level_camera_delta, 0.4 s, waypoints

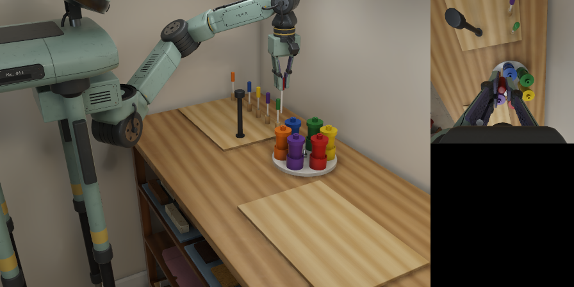R 188 516 1410, -1 100 0, 96 0 27, 13. Base. Camera 747, -2 45 89, 100 3 0

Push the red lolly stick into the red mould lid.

R594496359500500499497 B500500500
